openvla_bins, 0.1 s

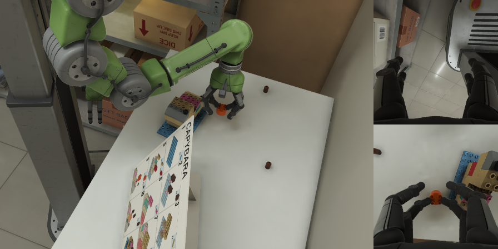R 102 -46 1215, -9 71 70, -97 -22 10, 42, tips 18 -29 147, 18 29 147, -18 17 145, -18 -18 144. L -367 -78 1668, -15 51 85, 7 86 -50, 126, tips 18 74 147, 18 -74 147, -18 -74 147, -18 74 147. Base. Camera 1815, 6 -61 -79

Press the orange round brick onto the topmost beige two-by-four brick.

116 122 118 128 131 133 85 128 128 128 128 128 128 128 128 128 128 128 128 128 128 128 128 128 128 255 128 128 128 128 128 128 128 128 128 128 128 128 128 128 128
